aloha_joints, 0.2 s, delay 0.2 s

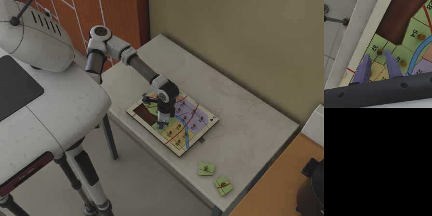R joints -49 93 103 138 92 86 140, 521 -79 49, -9 11 -99, 75 66 0, 30. Torso joints 631. Base. Camera -13 -636 1223, 41 42 -81, 71 -71 -1
[-0.854, 1.625, 1.794, 2.407, 1.609, 1.493, 2.440, 0.27, 0.631, 0.000, 0.000, 0.000]

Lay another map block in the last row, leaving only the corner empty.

[-0.633, 1.590, 1.718, 2.354, 1.590, 1.499, 2.141, 0.27, 0.630, 0.000, 0.000, 0.000]
